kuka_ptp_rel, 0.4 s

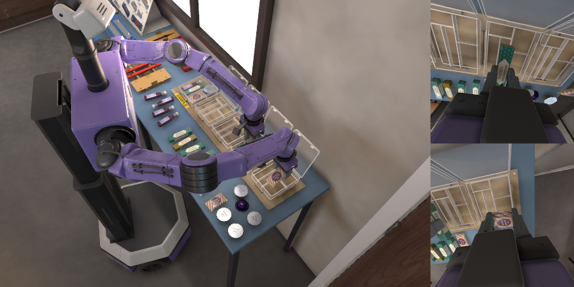R joints 120 39 41 80 -43 -69 26, 611 -295 132, 14 5 -99, 32 -95 0, 41. L joints 102 -18 55 44 -27 -87 97, 548 -114 107, 0 -1 -100, 31 -95 0, 24. Torso joints 740. Base. Camera 216 -845 1186, 14 56 -81, 97 -26 -1

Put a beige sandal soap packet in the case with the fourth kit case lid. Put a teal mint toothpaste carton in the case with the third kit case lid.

R: PTP_REL {A1 -1.62, A2 -0.39, A3 -0.91, A4 0.30, A5 -1.53, A6 3.07, A7 -0.47}
R: GRIP(35.1)
L: PTP_REL {A1 -1.32, A2 -0.35, A3 -1.82, A4 0.59, A5 -1.12, A6 2.61, A7 0.05}
L: GRIP(19.2)
